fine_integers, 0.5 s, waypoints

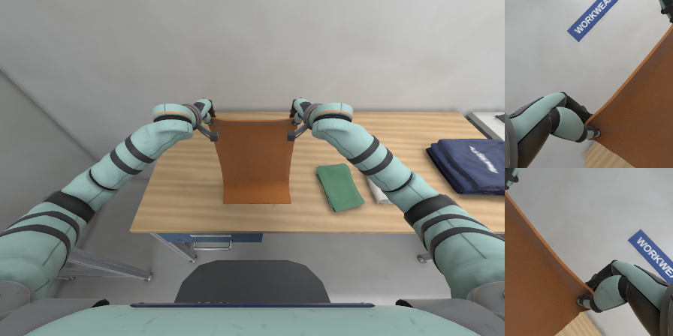R 544 -130 1153, 42 7 -90, 89 16 43, 0, tips 13 30 105, 18 43 106, 3 38 105. L 543 129 1153, 42 -7 -90, -89 15 -43, 0, tips 12 -31 106, 19 -42 106, 4 -41 106. Base. Head 0 53. Camera 72 0 1530, 60 0 -80, 0 -100 0
54435,-12999,115317,18094,21547,4801,0,1318,3050,10510,1762,4319,10579,301,3766,10508,54326,12937,115303,-18195,21475,-4869,0,1233,-3134,10555,1877,-4227,10555,381,-4065,10576,0,0,0,3,9197

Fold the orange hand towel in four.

59381,-13012,110306,17791,21332,5289,31,1449,4763,9848,1648,3170,10101,398,3277,10225,59305,12973,110404,-17849,21237,-5311,0,1410,-4987,9869,1611,-2868,9979,408,-3508,10278,13,-2,0,1,9197
